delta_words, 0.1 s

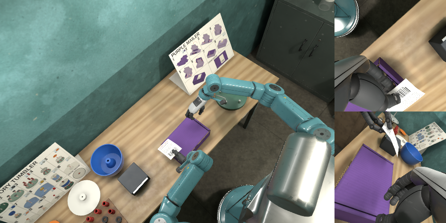R 25 1122 542, 1 100 0, -88 1 -48, 29, tips 15 25 124, 21 69 126, 4 69 125. L -89 1089 333, -69 34 64, -25 -94 23, 0, tips 15 -40 124, 21 -51 125, 5 -52 124. Base. Camera 2067, -10 89 45, 99 11 0

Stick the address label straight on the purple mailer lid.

R right 0 tipaway 0 open 1t500500500i500500500m500501500 L right 34 down 7 away 38 tipaway 0 open 1t501492497i500505498m500503499 B500500500
